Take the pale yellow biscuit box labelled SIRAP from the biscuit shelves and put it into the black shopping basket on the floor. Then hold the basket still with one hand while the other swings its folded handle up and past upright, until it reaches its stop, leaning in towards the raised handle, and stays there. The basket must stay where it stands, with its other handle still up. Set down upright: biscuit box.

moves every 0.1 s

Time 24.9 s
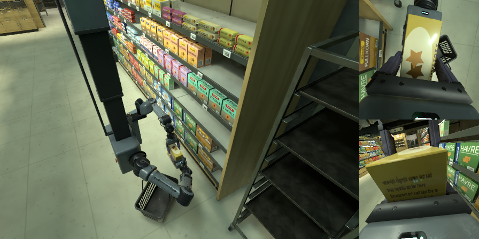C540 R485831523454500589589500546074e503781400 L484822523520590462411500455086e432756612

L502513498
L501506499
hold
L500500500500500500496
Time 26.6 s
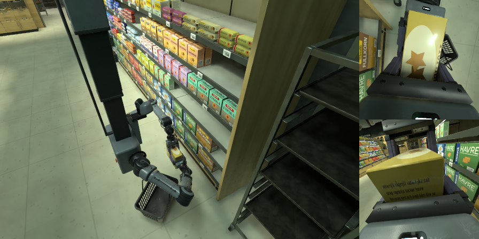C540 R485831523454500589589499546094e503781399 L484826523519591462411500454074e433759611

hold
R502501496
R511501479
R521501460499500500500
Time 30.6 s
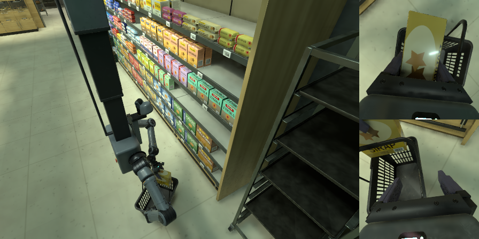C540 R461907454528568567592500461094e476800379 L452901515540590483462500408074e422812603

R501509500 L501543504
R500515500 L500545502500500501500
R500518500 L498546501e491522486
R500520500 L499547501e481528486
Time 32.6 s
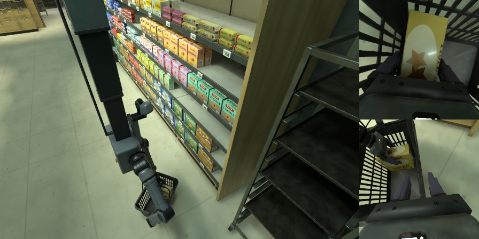C540 R462931454528568568593500462045e472818389 L452969516540590484462500408094e406843566

hold
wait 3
L500501500
L500502500
hold
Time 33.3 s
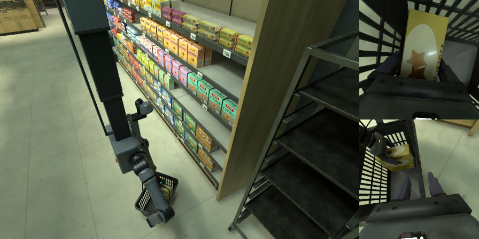C540 R462931454528568568593500462045e472818389 L452970516540590484462500408094e405843565

hold
hold
L500480500
L500459500
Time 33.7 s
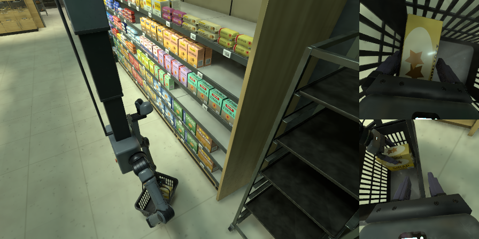C540 R462931454528568568593500462045e472818389 L452964515540590484462500408094e406842569

L502449503
L501447503
L500450503500500501500
L499455505500500502460
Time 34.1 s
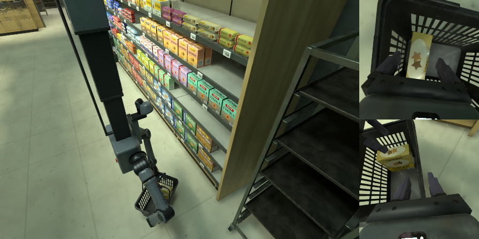C540 R462931455528568568593500462045e472818389 L452941517539591484462500407094e409833589

L499469516502500506460
L500483530504500511460
L503490538506500514460
L507493540507500516460
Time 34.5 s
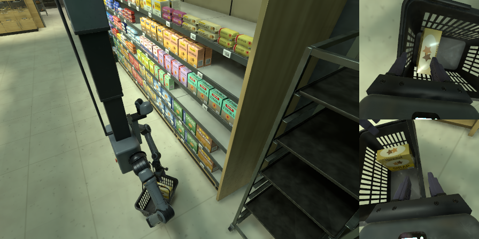C540 R461931454528568568593500462045e472818389 L452933528526596489462500408061e409826598

L511491534506500517465
L514488526506500516500
L513487517506500513500
L511489510504500509500
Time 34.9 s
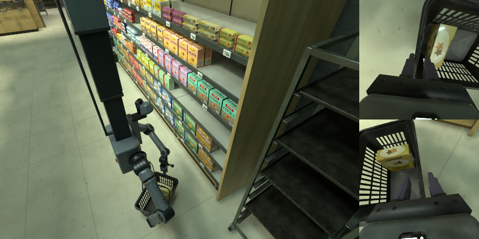C540 R462931454528568568593500462045e472818389 L458929540505600498462500408026e417823596

L506494506502500506500
L501498503
hold
L499500500
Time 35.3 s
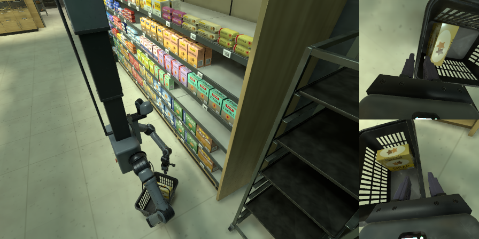C540 R462931454528568568593500462045e472818389 L459927541500600499462499408026e420822594

R500501500
R500507500 L501507500
R500516500 L500516500
R499520500499500500500 L498519500
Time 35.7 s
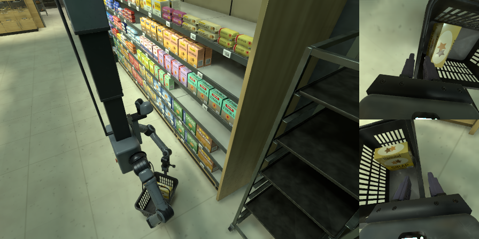C540 R462934454528568568593500462045e471820391 L459930541500600500462499408026e420823593

R499521499 L498519499501500499500
R499521499 L499520499
R500520499 L499519499
R500513499 L500512499
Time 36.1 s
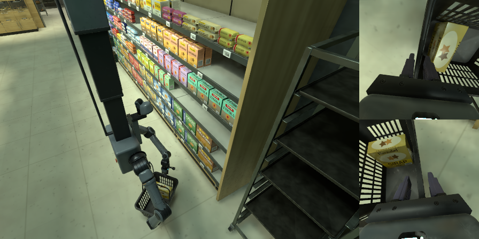C540 R461944454528568567593500462045e466827395 L459940541500600501462501408026e419826588

L500504500500499500500
hold
R501500499500500500460 L501500501500500500487
R500501499500500500460
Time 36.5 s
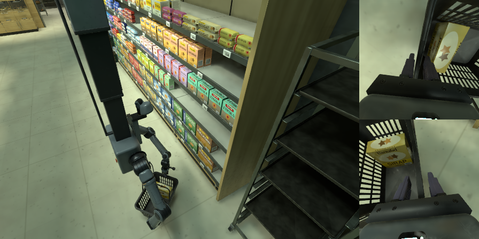C540 R462945454528568567592500462045e466827396 L459940541500600501462500407026e419827588

R499500500500500500460
R500500500500500500460
R500500500
hold
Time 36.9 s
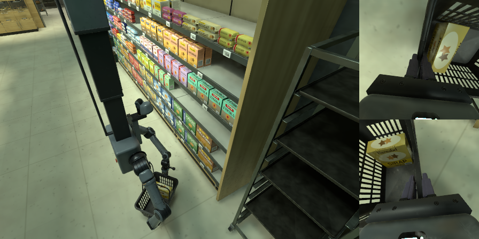C540 R461945454527568568593501462019e466827396 L459940541500600500462500407013e419827588

hold
L499501500
L499503500
L499505500
L500505500
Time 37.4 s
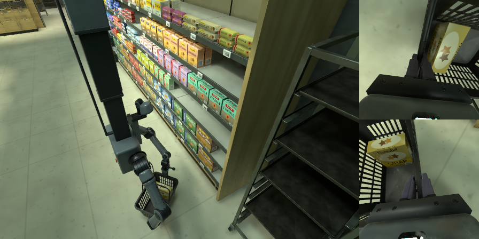C540 R461945454527568568593501463019e466827396 L459941541500600501462501407013e419827587

hold
L500502500500500500487
hold
hold
hold
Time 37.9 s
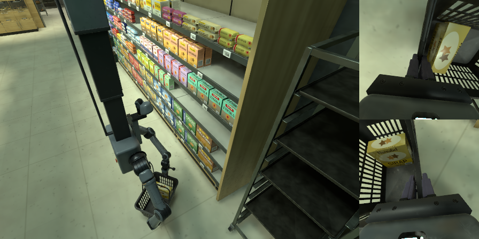C540 R461945454527568568593501463019e466827396 L459942541500600500462500407010e419827587

hold
hold
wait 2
L499491499
L499480498
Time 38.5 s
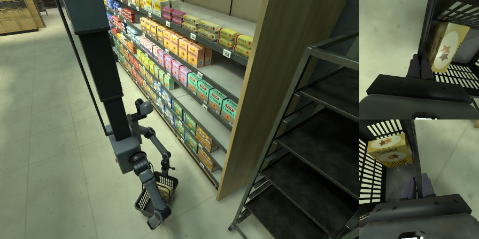C540 R461945454527568568593501463019e466827396 L459940541500600501462501407010e419827588

L497471495
L496466491
L494465487
L493467483497500500510
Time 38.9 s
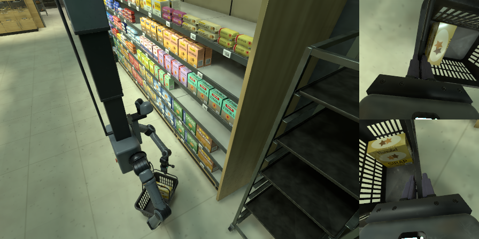C540 R461945454527568568593501463019e466827396 L457924538501600502462502407010e420823592

L491470478493500502506
L489472474489500504500
L487476469485500506500
L485480465483500507530
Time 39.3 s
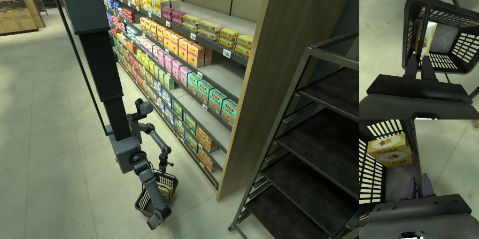C540 R461945454527568568593501463019e466827396 L453912528495599486463485408017e419821596

L485481465482500508500
L486482467482500507500
L487483468483499507500
L486484466483500507500
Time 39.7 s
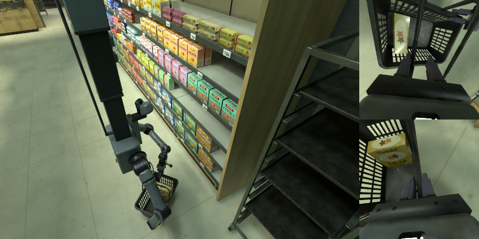C540 R461945454527568568593501463019e466827396 L448905515485592464466461414040e416823597

L485486463483500507500
L485488463483500507500
L486491466484500506500
L487495470486500506500
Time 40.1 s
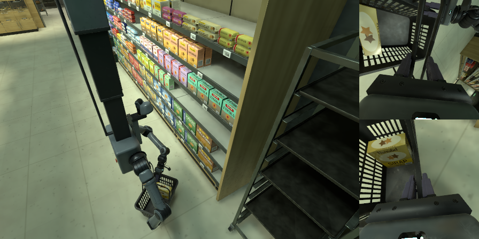C540 R461945454527568568593501463019e466827396 L441899497476577441471436429040e413827594

L490498476489500505500
L493500481493500502500
L494502485496500501500
L494502488
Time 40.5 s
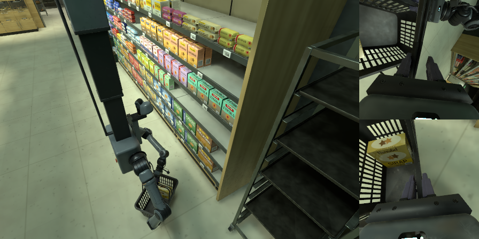C540 R461945454527568568593501463019e466827396 L437899489473570434474428436040e411831590

L496502493
hold
hold
hold
L502500507
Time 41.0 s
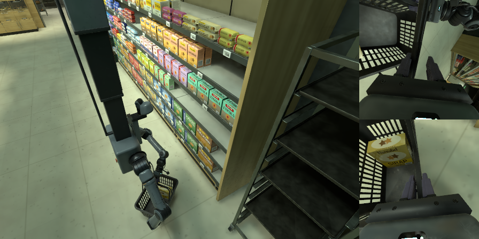C540 R461945454527568568593501463019e466827396 L437900488473570434474428435041e411832589

L505501514
L506501515
R500500500499501499527 L504501510
hold
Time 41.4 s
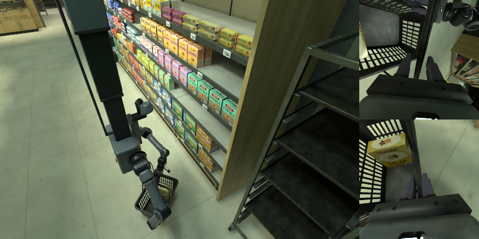C540 R461945454527568568593501463019e466827396 L439900493473570434474428436040e411830591

L500500502
L500500501
hold
hold
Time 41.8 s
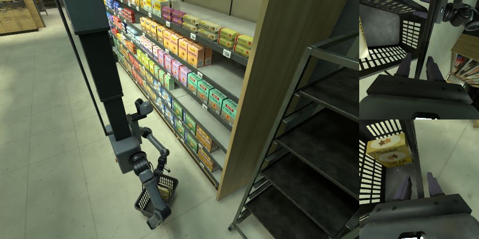C540 R461945454528569567593500462046e466827396 L439900494473570434474428436040e411830592

R500496499 L501498502
R498478494 L506490515
R496458488 L512481529
R497452487e516465476 L515478533
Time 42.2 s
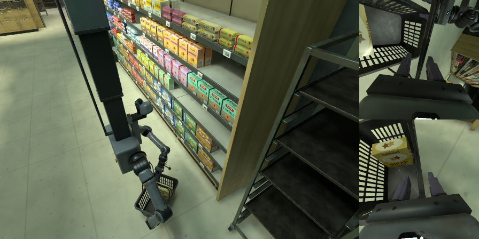C540 R460938452528569567592500462046e469820390 L441897498473570434474428435040e411827596

R497456489 L513479530
R497467492 L509485522
R496478495 L505491514
R497489497 L501496507
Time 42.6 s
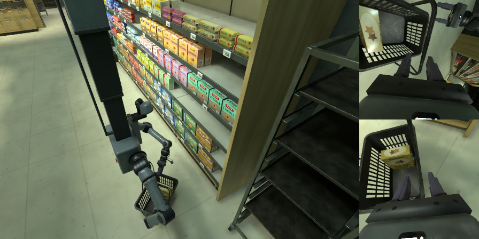C540 R459920447528569567592500462046e473808382 L446889510473570434474428435040e411821602

hold
hold
hold
hold
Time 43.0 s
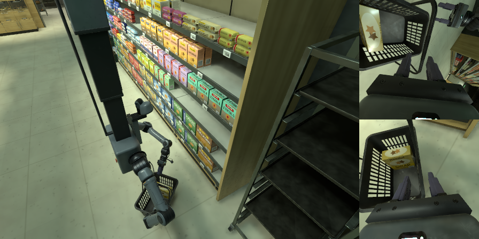C540 R459919447528569567592500462046e473808382 L446888511473570434474428436040e411821603

hold
hold
hold
hold
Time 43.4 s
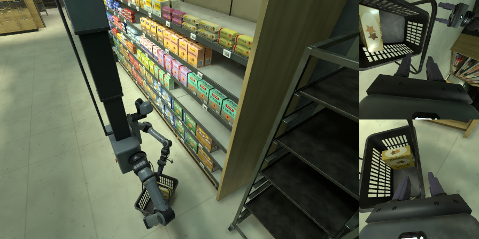C540 R459919447528569567592500462046e473808382 L446888511473570434474428436040e411821603

hold
hold
hold
hold
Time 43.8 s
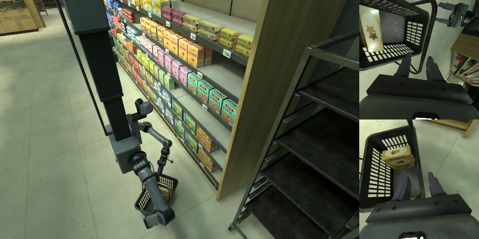C540 R459919447528569567592500462046e473808382 L446888511473570434474428436040e411821603

done
